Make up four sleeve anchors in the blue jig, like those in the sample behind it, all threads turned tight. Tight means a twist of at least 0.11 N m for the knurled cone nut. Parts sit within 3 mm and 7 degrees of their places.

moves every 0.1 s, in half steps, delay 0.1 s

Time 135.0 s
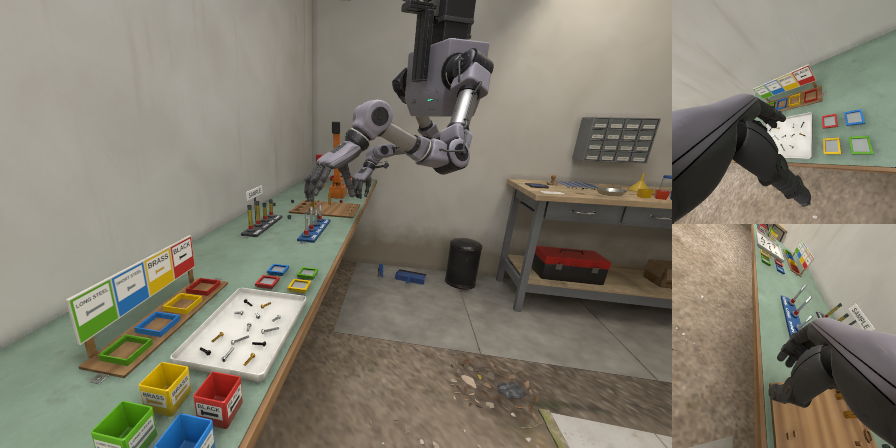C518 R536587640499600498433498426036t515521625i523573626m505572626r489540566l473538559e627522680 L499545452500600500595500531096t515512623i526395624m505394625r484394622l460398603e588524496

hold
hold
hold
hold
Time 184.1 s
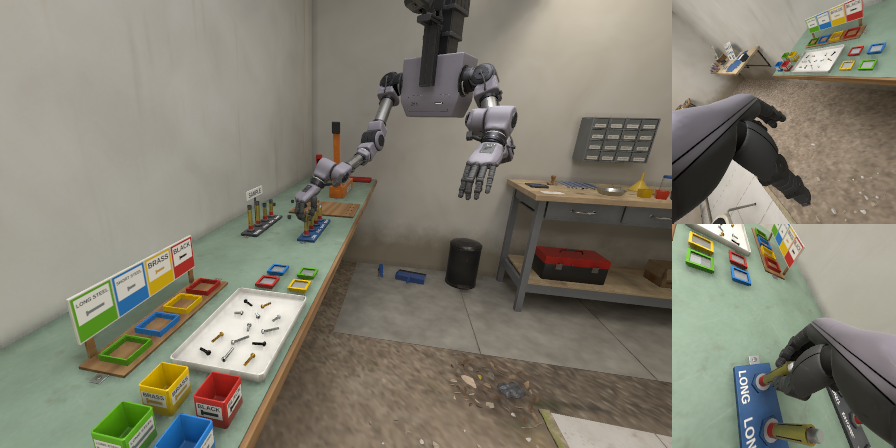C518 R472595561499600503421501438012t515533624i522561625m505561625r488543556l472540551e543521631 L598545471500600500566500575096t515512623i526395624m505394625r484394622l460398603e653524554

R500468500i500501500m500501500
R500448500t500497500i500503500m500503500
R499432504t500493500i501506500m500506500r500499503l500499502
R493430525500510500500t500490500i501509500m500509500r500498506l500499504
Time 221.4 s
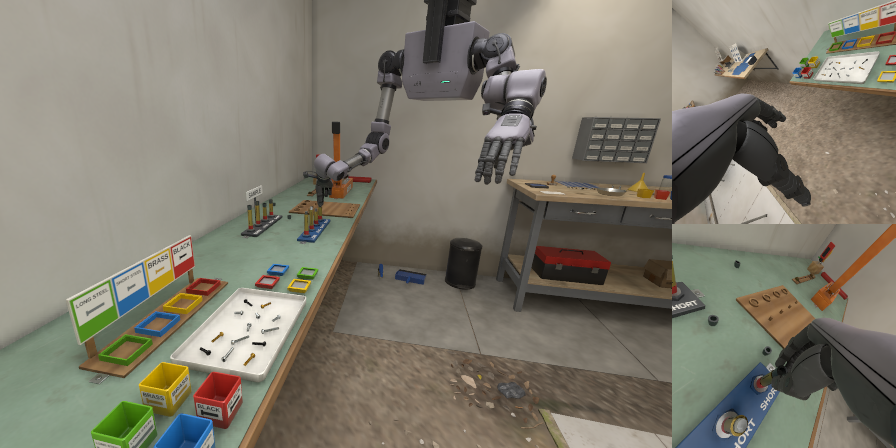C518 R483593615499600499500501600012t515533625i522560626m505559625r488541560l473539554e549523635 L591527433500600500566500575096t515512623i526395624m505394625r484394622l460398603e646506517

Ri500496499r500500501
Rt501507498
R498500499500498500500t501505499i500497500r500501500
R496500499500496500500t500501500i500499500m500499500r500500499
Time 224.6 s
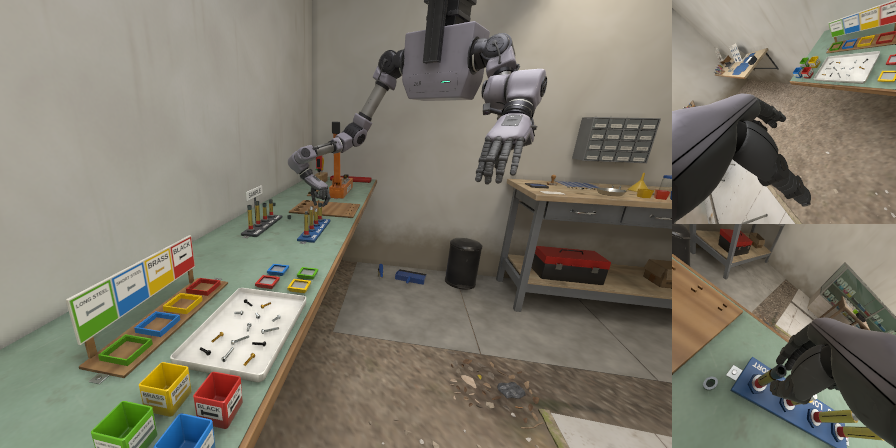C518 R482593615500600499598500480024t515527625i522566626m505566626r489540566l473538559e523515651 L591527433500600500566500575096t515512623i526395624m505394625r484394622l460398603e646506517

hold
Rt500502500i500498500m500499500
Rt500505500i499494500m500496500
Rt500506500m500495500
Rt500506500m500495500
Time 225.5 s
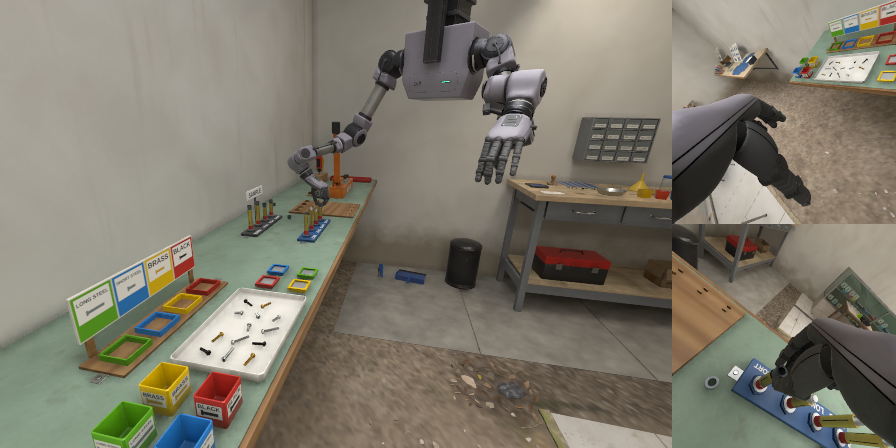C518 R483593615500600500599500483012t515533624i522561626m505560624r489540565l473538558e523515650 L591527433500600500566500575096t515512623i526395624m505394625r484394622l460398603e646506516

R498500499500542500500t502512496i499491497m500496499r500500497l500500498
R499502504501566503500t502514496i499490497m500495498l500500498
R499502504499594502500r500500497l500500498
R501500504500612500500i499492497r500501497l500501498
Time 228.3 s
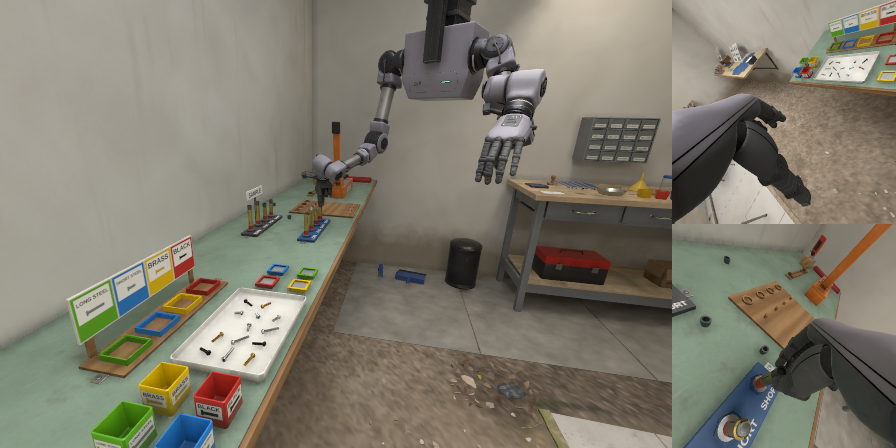C518 R483593615500600500503500600012t515533624i522560625m505560625r488542558l473539553e547523634 L591527433500600500566500575096t515512623i526395624m505394625r484394622l460398603e646506516

R499500497500496500500t500499500i500499500m500500501r500500501l500499501
R499500497500490500500i500501500m500501500l500499501
R498500499500482500500t500499500m500501500
R502500501500464500500t500499500i500501500m500502500
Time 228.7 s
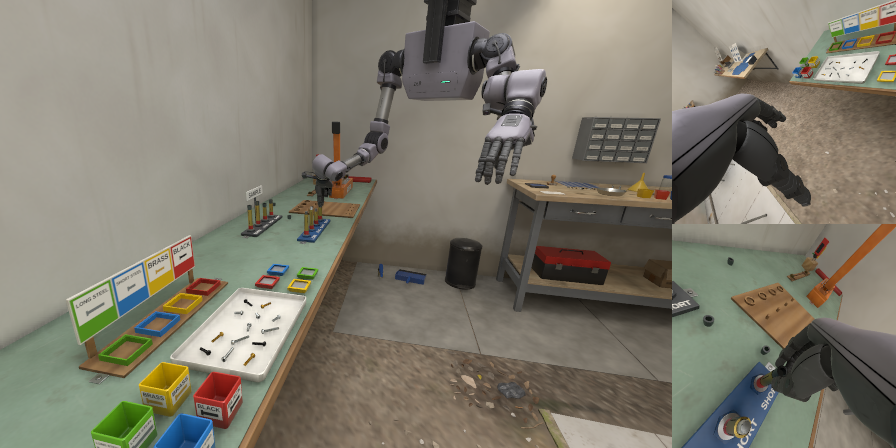C518 R483593615500600500499500600014t515531624i522561626m505560625r488542558l473539553e548523634 L591527433500600500566500575096t515512623i526395624m505394625r484394622l460398603e646506516

R502500501500442500500t500498500i500501500m500502500
R504502501500418500500t500495500i501505500m500505500r500500501
R503502503498398499500t500496500r500499504l500499503
R503502503498386499500t500498500r500499505l500499504
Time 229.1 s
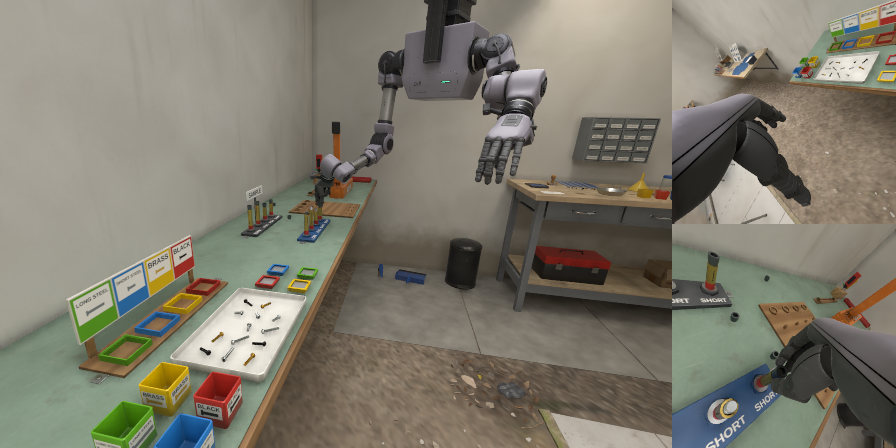C518 R483593615500600500459500591019t515529624i522564626m505563625r488542559l473539553e556524639 L591527433500600500566500575096t515512623i526395624m505394625r484394622l460398603e646506516

R501500504499384502500r500499505l500499504
R499500504499380502500r500499503l500500503
R501500504497382501500r500499502l500500502
R499500502497386501500
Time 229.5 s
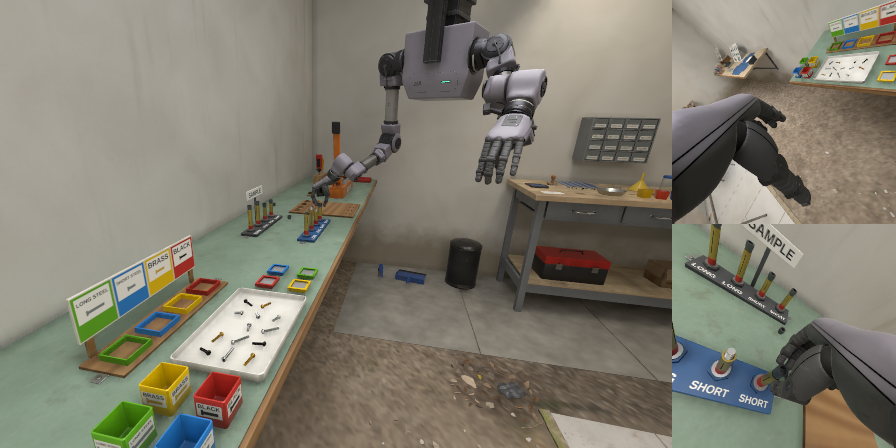C518 R483593616501600501404501529024t515527624i522567626m505566625r489541565l473538558e568523658 L591527433500600500566500575096t515512623i526395624m505394625r484394622l460398603e646506516

R499498502497390501500r500500501
R497498503498394499500
R497500503498398499500
R497500501498402499500
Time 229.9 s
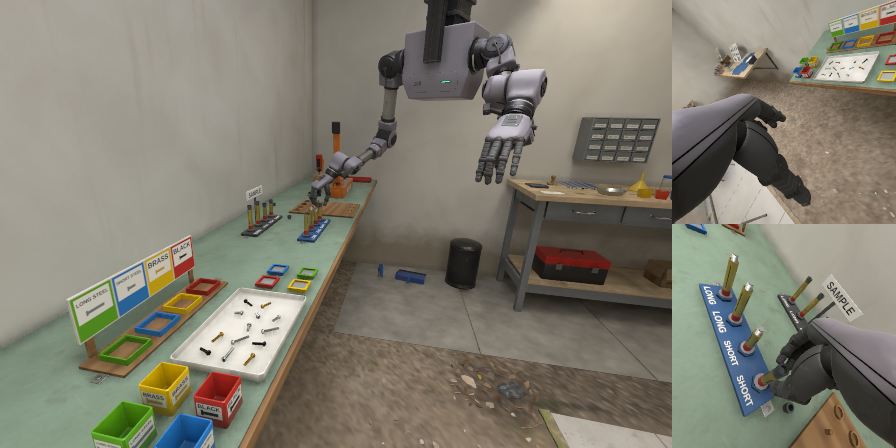C518 R483594616500600501414501449024t515527624i522567626m505566625r489540566l473538559e563518677 L591527433500600500566500575096t515512623i526395624m505394625r484394622l460398603e646506516

R497500501498402499500
R496498501499402497500
R496498499499398497500
R499498497497394497500
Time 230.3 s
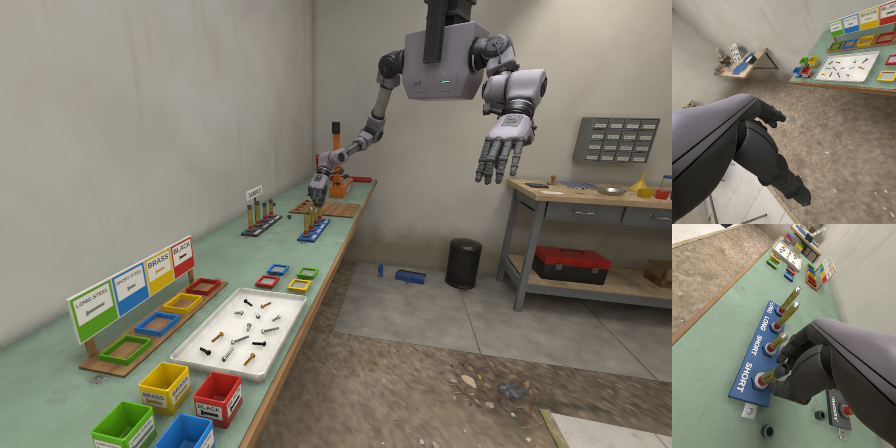C518 R483594617499600502470501405024t515527624i522567626m505566625r489540566l473538559e546512686 L591527433500600500566500575096t515512623i526395624m505394625r484394622l460398603e646506516

R499498497499386496500
R497496497499386496500
R498498495499384496500
R499498496499382497500
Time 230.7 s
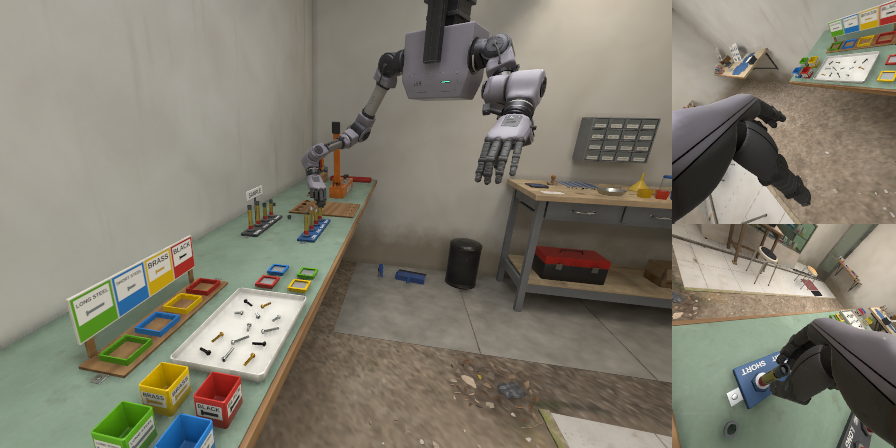C518 R482594616499600501549501413024t515527624i522567626m505566625r489540566l473538559e529512676 L591527433500600500566500575096t515512623i526395624m505394625r484394622l460398603e646506517

R499496496499406496500
R501496498501456496500
R502498501503486499500
R501500503
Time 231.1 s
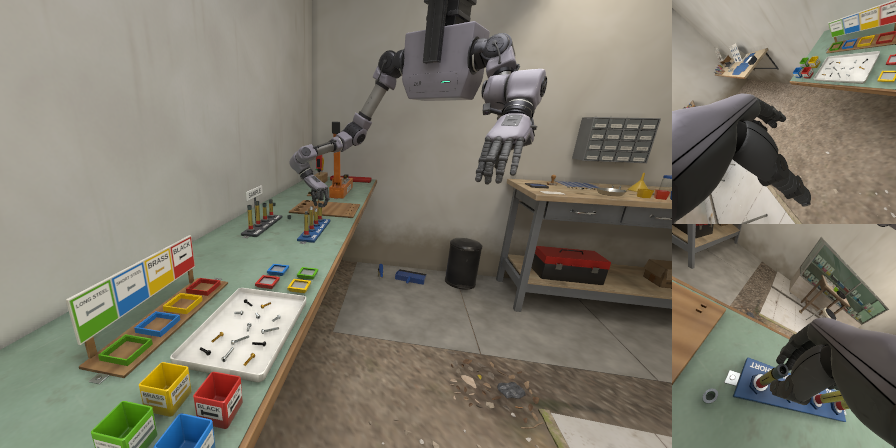C518 R482594615500600499591500459024t515527624i522567626m505566625r489540566l473538559e523514657 L591527433500600500566500575096t515512623i526395624m505394625r484394622l460398603e646506516

hold
Rt500504500i500495500m500497500
Rt500505500i499494500m500495500
Rt500505500i499494500
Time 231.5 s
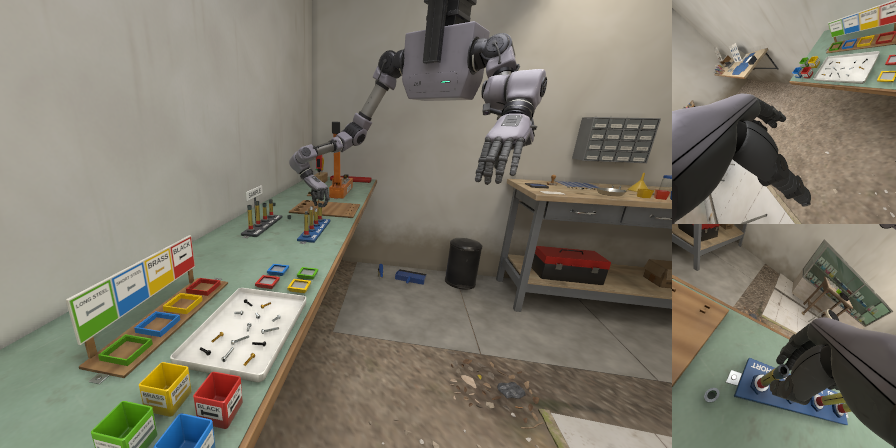C518 R482594616500600500592500460023t515528624i522566626m505565625r489540566l473538559e523514657 L591527433500600500566500575096t515512623i526395624m505394625r484394622l460398603e646506516

Rt500504500m500496500
Rt500507498i500495498m500497499r500500499
Rt501514495i499491497m500494497r500500497l500500498
R499500497500504500500t501511496i499493497m500496497
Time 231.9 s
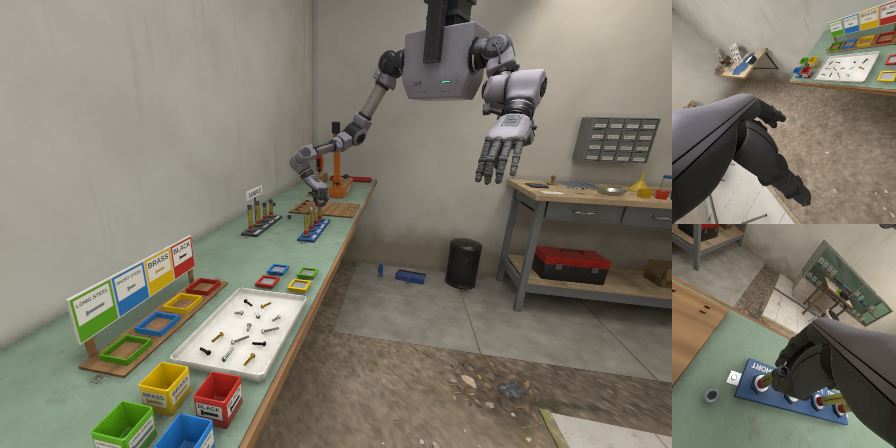C518 R482594616500600500591500460012t515533624i522560625m505560625r489540565l473538559e523514657 L591527433500600500566500575096t515512623i526395624m505394625r484394622l460398603e646506516

R499500497500510500500t502511497m500496498r500500497l500500497
R499500497500522500500i499493498r500500497
R498500499500540500500t502513496i499492498m500495498l500500498
R499500502500562500500r500500497l500500498
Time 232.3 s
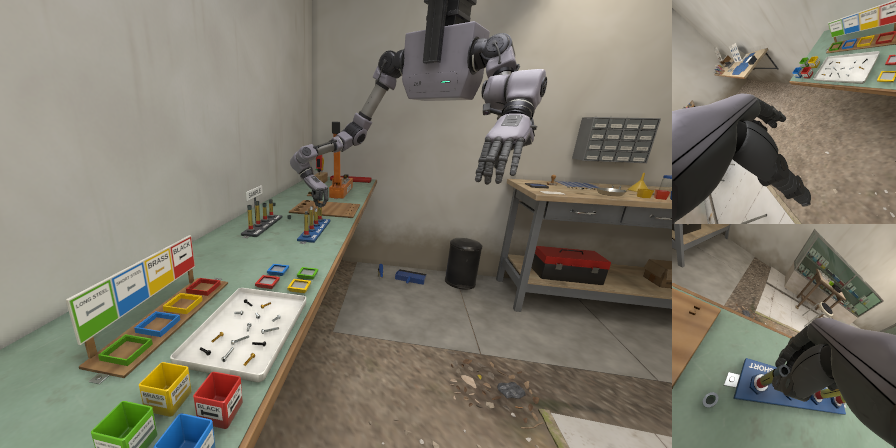C518 R482594615500600500586500449011t515534624i522560625m505560624r489540561l473538556e523514659 L591527433500600500566500575096t515512623i526395624m505394625r484394622l460398603e646506516

R501500504500584500500t502515495i499490497m500493498l500500498
R501500504500598500500r500501497l500501498
R501500504499602502500t502516495l500501498
R501502503499602502500t502514495r500501498l500501498
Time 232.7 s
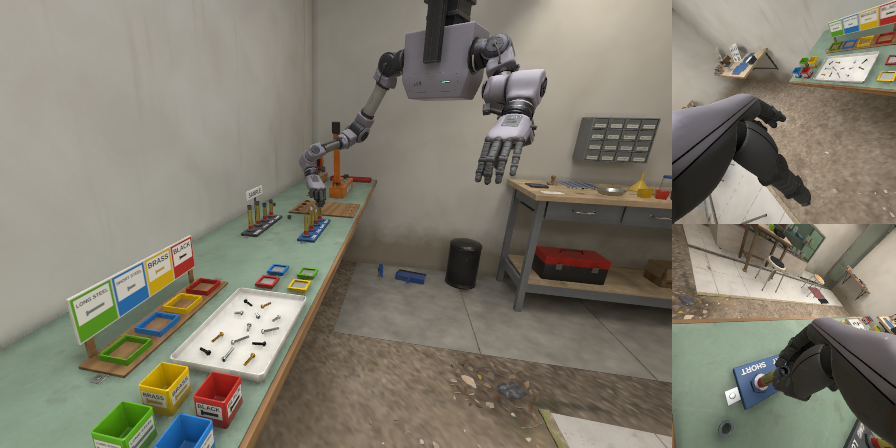C518 R482594616501600501539501408011t515534624i522560625m505559625r488541558l473538553e529512675 L591527433500600500566500575096t515512623i526395624m505394625r484394622l460398603e646506516

R503502503499604502500t502513496i499492497m500495497r500501498
R504502501499602502500t502511497i499493498m500496498l500501499
R504502501499600502500t502510497r500501499
R504500501499596502500l500501499
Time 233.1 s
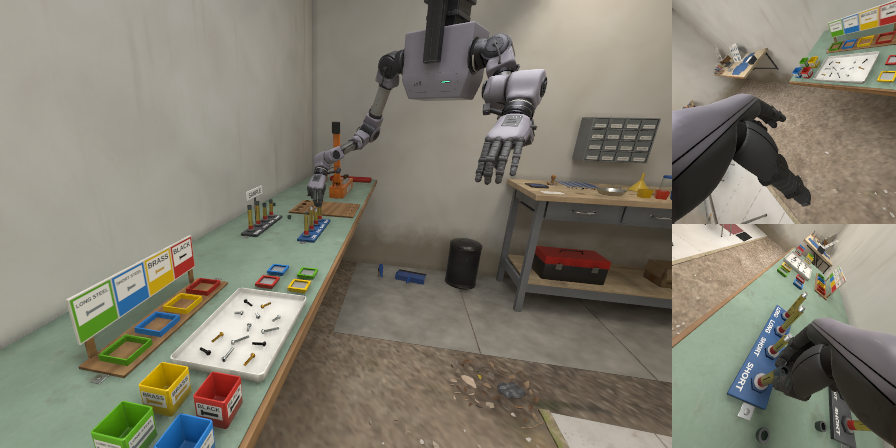C518 R482594616501600501464501407011t515534624i522560625m505559624r488542556l472539552e544512685 L591527433500600500566500575096t515512623i526395624m505394625r484394622l460398603e646506516

R504502499501594503500t502510497m500497499
R504502499501594503500t502509497i499494498
R503502497501600503500
R503502499503602503500
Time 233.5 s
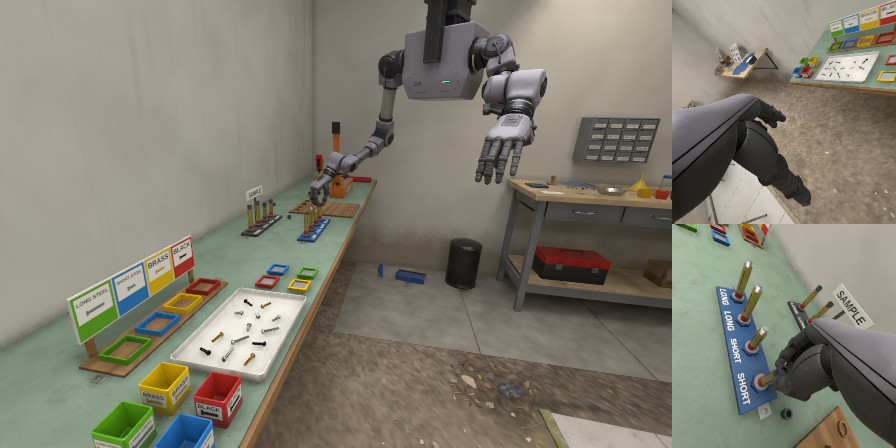C518 R483594616502600499412501453011t515533624i522560626m505560625r488543556l472540551e562517678 L591527433500600500566500575096t515512623i526395624m505394625r484394622l460398603e646506516

R503502497504604501500
R503502497504604501500t501511497i499493498m500496499
R501500498504604501500t502512496m500495498
R501500498504592501500
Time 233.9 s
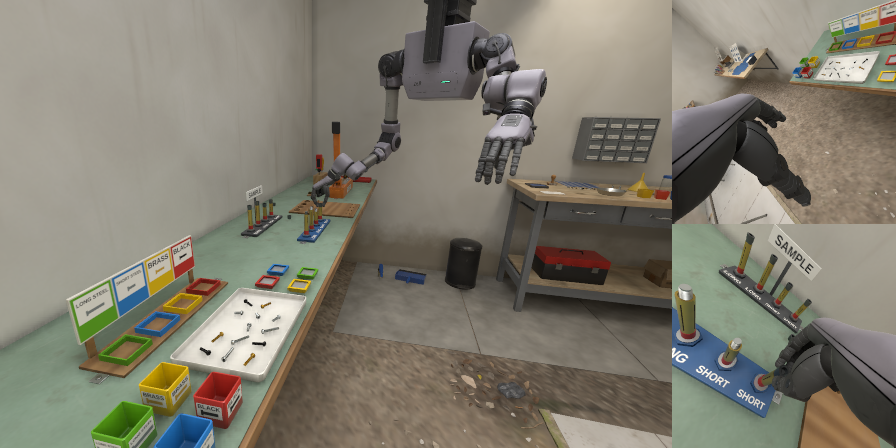C518 R483594616501600499404501526011t515533624i522560626m505560625r488543556l472540551e568522662 L591527433500600500566500575096t515512623i526395624m505394625r484394622l460398603e646506516

R501500498502554501500t502511497m500496498
R503500499502518501500
hold
hold
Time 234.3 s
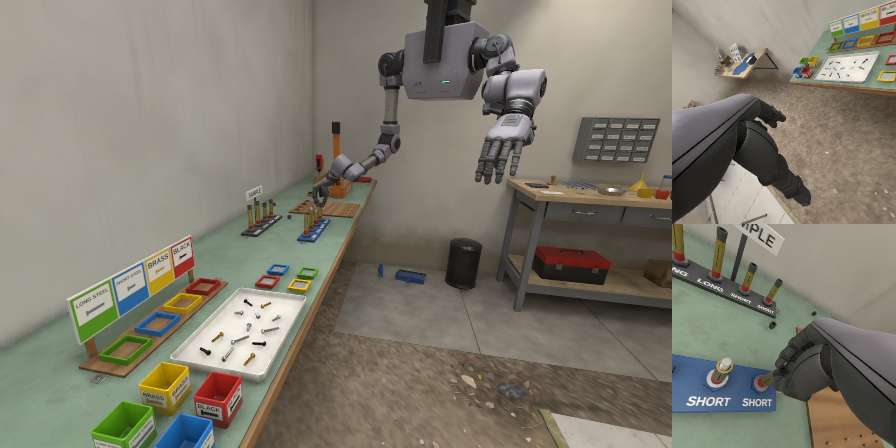C518 R483594616499600500417500556011t515533624i522560626m505560625r488543556l472540551e566524651 L591527433500600500566500575096t515512623i526395624m505394625r484394622l460398603e646506516

hold
Rt503510498
R500500500501502498500t503518494i499490496m500492497r500500501l500500501
R500500500501508498500t505528488i499484494m500488494
R500500500500514500500t505529487m500487494
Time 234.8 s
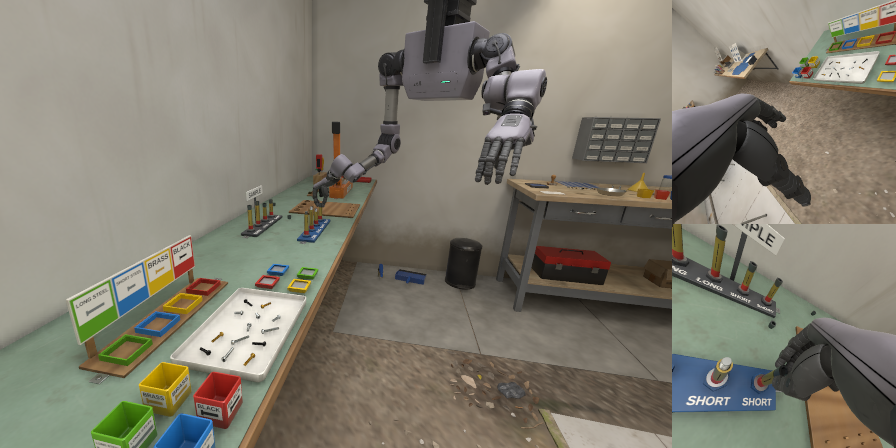C518 R483594616500600500418500557010t514534624i522559625m505559625r488543556l472540551e566524651 L591527433500600500566500575096t515512623i526395624m505394625r484394622l460398603e646506516

R500500500500520500500i499484494m500487494
R500500500500526500500t505527488i499483493r500500499l500500499
R501500498500518500500
R501500498500508500500t505526489i499484494
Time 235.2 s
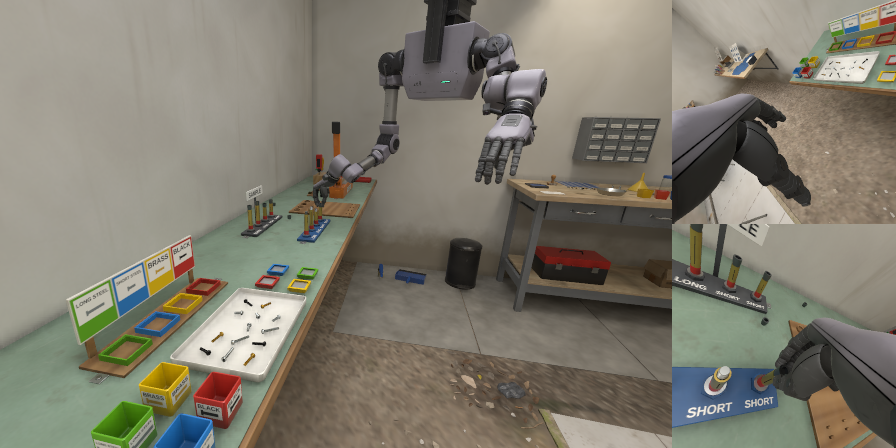C518 R483594616500600500428500569009t515535624i522560626m505559625r488543556l472540551e564524648 L591527433500600500566500575096t515512623i526395624m505394625r484394622l460398603e646506516

Rt505525490m500488494
Rt505524491i499485495m500488495
R502500501501504498500t505523491i499486495m500489495
R502500501501520498500t505522491
R500500500500534500500t504521492i499487495m500490496
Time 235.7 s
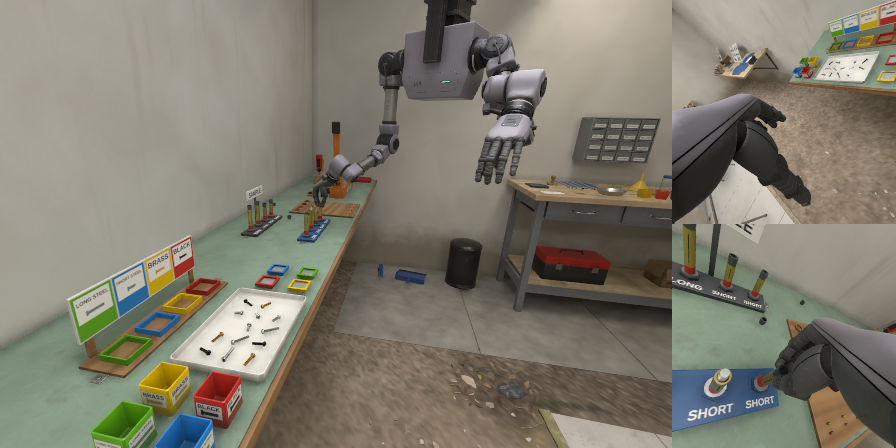C518 R483594615500600500430500571010t515534624i522559626m505559625r488543556l472540551e563524647 L591527433500600500566500575096t515512623i526395624m505394625r484394622l460398603e646506516

R500500500500526500500m500491496
hold
Rt505520493
hold
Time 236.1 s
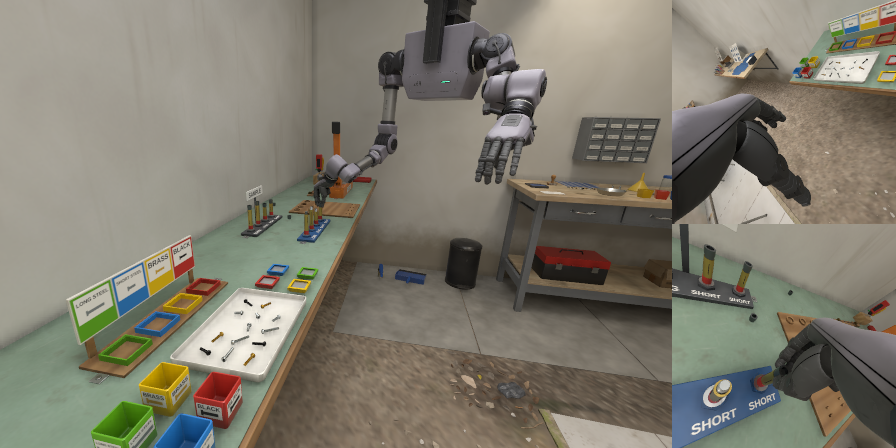C518 R483594615500600500442500581010t514534624i522559626m505559625r488543556l472540551e560524643 L591527433500600500566500575096t515512623i526395624m505394625r484394622l460398603e646506516

R500500500500504500500
R501500498500520500500
R501500498500534500500
R501500498500526500500
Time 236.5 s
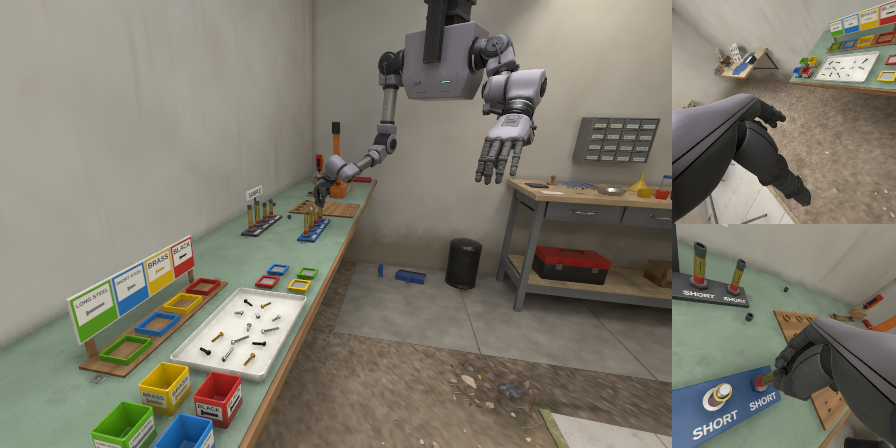C518 R483594615500600500450500587010t514534624i521559625m505559625r488543556l472540551e559524642 L591527433500600500566500575096t515512623i526395624m505394625r484394622l460398603e646506516

R501500498500510500500
Rt506522492i499489496
hold
hold
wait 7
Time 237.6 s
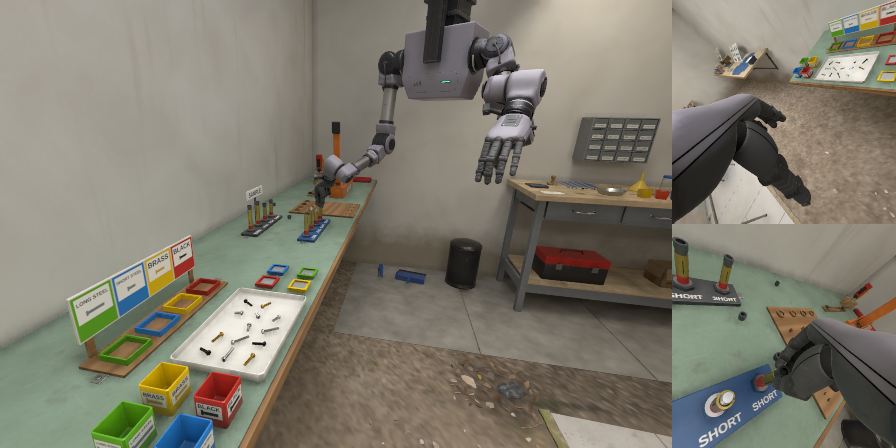C518 R483594615500600500457500590011t514534624i521559625m505560625r488543556l472540551e557524640 L591527433500600500566500575096t515512623i526395624m505394625r484394622l460398603e646506516

hold
Rt507522492
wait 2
Rt503512497i499494498m500495498
Rt499500500i500499500m500499500
Ri500501500m500501500
Rt501500500
Rt501500500i500501500m500501500
Rt501499500i500501500m500501500
Rt501498500i500502500m500502500
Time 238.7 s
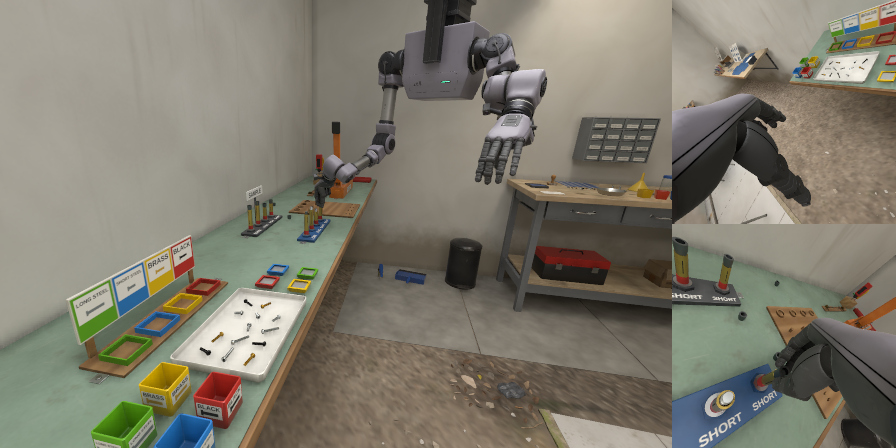C518 R483594615500600500457500590015t514531625i522561626m505562625r488543556l472540551e557524640 L591527433500600500566500575096t515512623i526395624m505394625r484394622l460398603e646506516

Rt501498499
Rt500499499
Rm500499500
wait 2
R499500502500494500500t500497501i500504500m500503500r500499503l500499502
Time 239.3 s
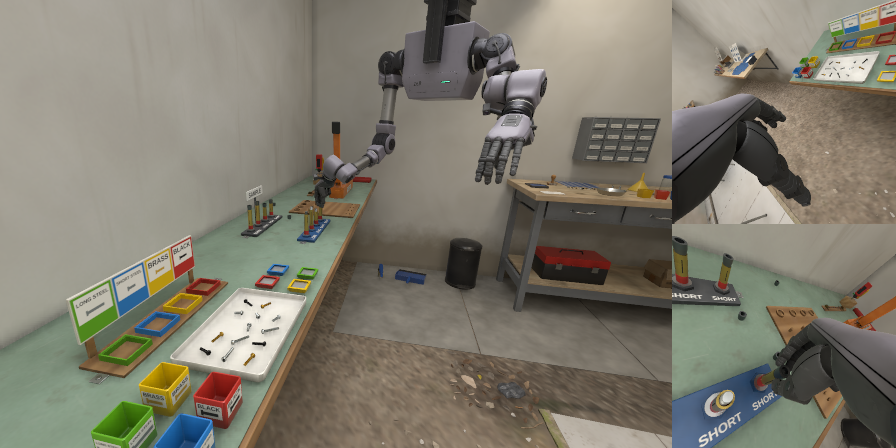C518 R483594615500600500457500590018t514530624i522563626m505563625r488543556l472540551e557524640 L591527433500600500566500575096t515512623i526395624m505394625r484394622l460398603e646506516

R497500501500486500500m500504500r500499505l501498505
R499502502500480500500r500499506l501498506
R500502500500478500500t501500500r500499506l500499505
R500500500500486500500r500499505l500500504
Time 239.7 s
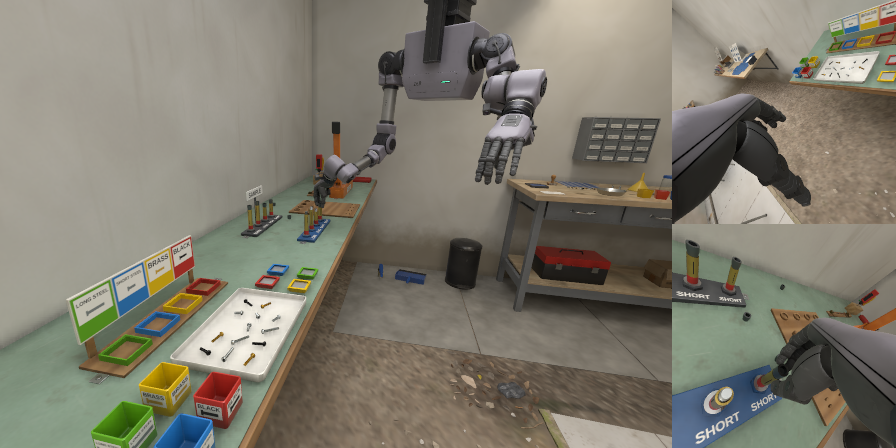C518 R483594615500600500449500586024t514527625i522566626m505566625r488541560l473538555e559524642 L591527433500600500566500575096t515512623i526395624m505394625r484394622l460398603e646506516

hold
Rr500499502
hold
Rr500500501
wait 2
R502500501500492500500
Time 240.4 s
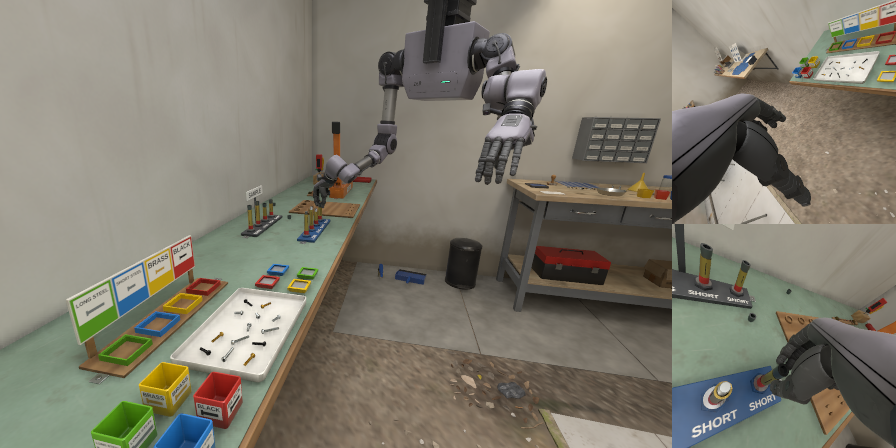C518 R483594615500600500444500583024t515527625i522567626m505566625r489540566l473538559e560524643 L591527433500600500566500575096t515512623i526395624m505394625r484394622l460398603e646506516

R502500501500484500500
R502500501500484500500
R501500498500480500500
R500500500500456500500
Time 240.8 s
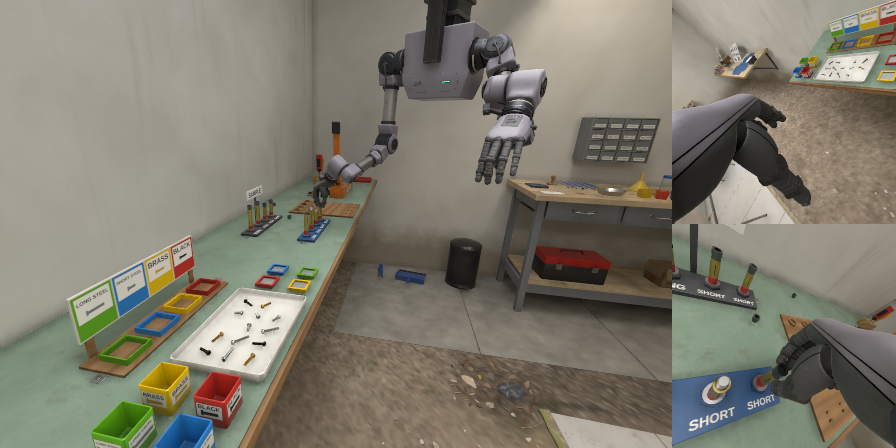C518 R483594616500600500437500578024t515527625i522567626m505566625r489540566l473538559e561525645 L591527433500600500566500575096t515512623i526395624m505394625r484394622l460398603e646506516

R501500503498428499500
R502500505498414499500
R501500503499418502500
R500498500499448502500
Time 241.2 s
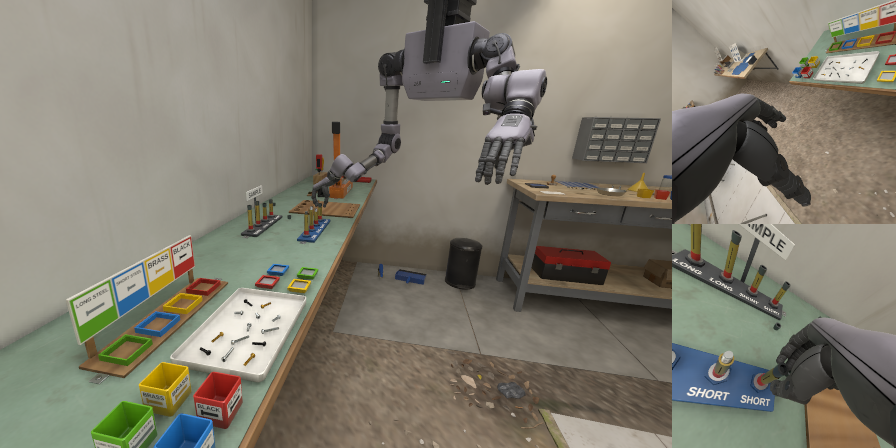C518 R484594616501600500409501541024t515527625i522567626m505566625r489540566l473538559e567524655 L591527433500600500566500575096t515512623i526395624m505394625r484394622l460398603e646506516

hold
R498500499498496499500
hold
hold
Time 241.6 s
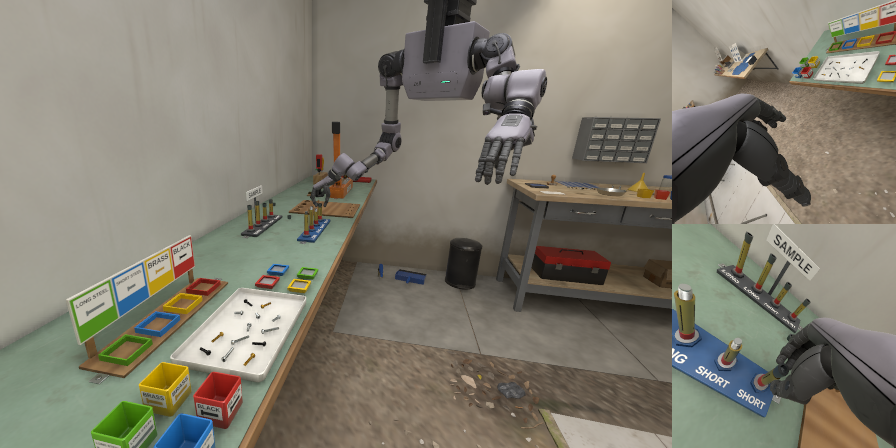C518 R484594616500600500402500519024t515527625i522567626m505566625r489540566l473538559e568522661 L591527433500600500566500575096t515512623i526395624m505394625r484394622l460398603e646506516

hold
Rt500502500i500497500m500498500
Rt500506500i499493500m500495500
R497500501m500495500
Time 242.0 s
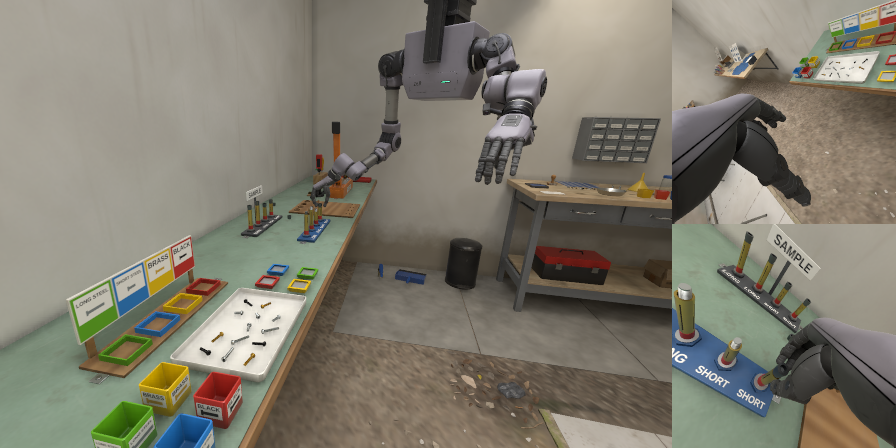C518 R483594616500600500402500518022t515528625i522565626m505565625r489540566l473538559e568522661 L591527433500600500566500575096t515512623i526395624m505394625r484394622l460398603e646506516

Rt500505500i499493500m500495500
Rt500501500i500497499
R502500501500502500500t501512496i499492497m500495498r500500499l500500499
R502500501500512500500t503523491i499488495m500492495r500500497l500500497
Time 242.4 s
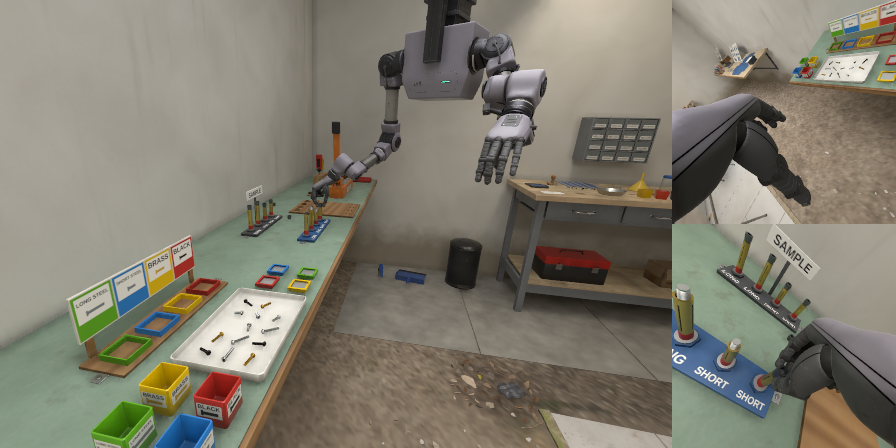C518 R483594616500600500402500519013t515531625i522560626m505559625r489540566l473538559e568522661 L591527433500600500566500575096t515512623i526395624m505394625r484394622l460398603e646506516

R501500498500524500500t503526489i499486494m500490494
R499500497500530500500t503519493i499488496m500493497r500500497l500500498
R501498498500530500500m500492497r500500497l500500498
R500498500502518501500t504520493i499487496r500500497l500500498
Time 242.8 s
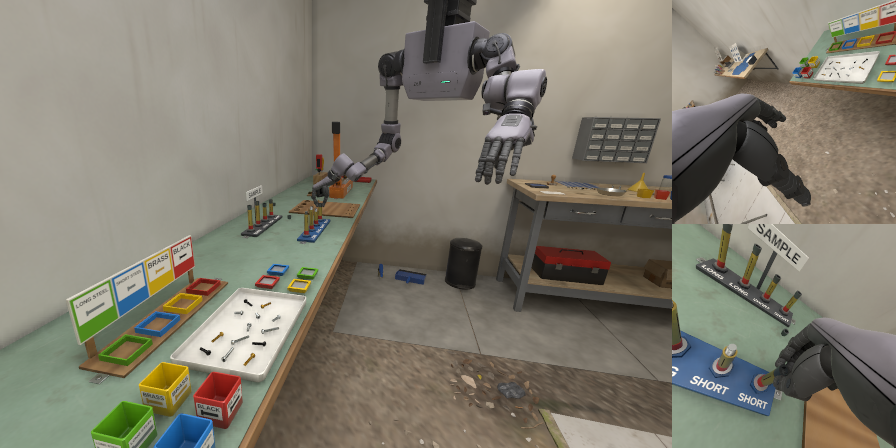C518 R483594616500600500406500535010t513534624i522560626m505559625r489540563l473538556e568523658 L591527433500600500566500575096t515512623i526395624m505394625r484394622l460398603e646506516

R500500500t505522491i499486495m500490495r500500497l500500498
Rt506524490i499486494m500489494r500501497l500501498
Rt507526489i499485494m500488494l500501498
R500500500500504500500t507525490m500489495r500501497l500501498
